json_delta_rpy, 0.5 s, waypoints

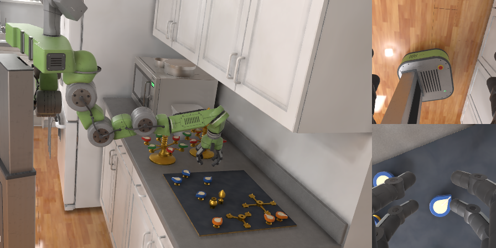R 638 -329 107, 17 26 -95, 82 -57 -1, 37, tips 18 -27 146, 18 27 147, -18 26 147, -18 -27 147. L 164 532 35, 0 0 -100, 98 -21 0, 126, tips 18 74 147, 18 -74 147, -18 -74 147, -18 74 147. Base. Camera -496 -1610 893, 57 74 -35, 81 -57 13

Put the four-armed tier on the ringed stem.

{"right": {"position": {"x": 43.0, "y": -127.6, "z": -10.5}, "rotation": {"roll": 12.7, "pitch": -9.3, "yaw": -48.2}, "thumb": {"thumb_x": 0.0, "thumb_y": 0.7, "thumb_z": 0.4}, "index": {"index_x": 0.0, "index_y": -0.1, "index_z": 0.0}, "middle": {"middle_x": 0.0, "middle_y": 0.3, "middle_z": 0.1}, "ring": {"ring_x": 0.0, "ring_y": -0.3, "ring_z": 0.1}}, "left": {"position": {"x": 0.0, "y": 0.1, "z": -0.1}}}
